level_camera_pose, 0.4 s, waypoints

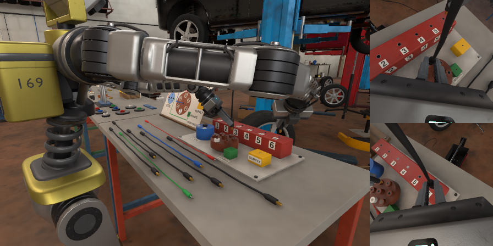R 350 226 735, 8 71 70, 99 0 -12, 14. L 179 240 818, 68 70 -20, -29 0 -96, 14. Base. Camera 355, 0 28 96, 100 1 0
R587556434508571570599500488014 L545560455568570480471500404014 B500500500

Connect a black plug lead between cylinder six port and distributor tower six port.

R587558434509571570599500488000 L545562455568571480471500404000
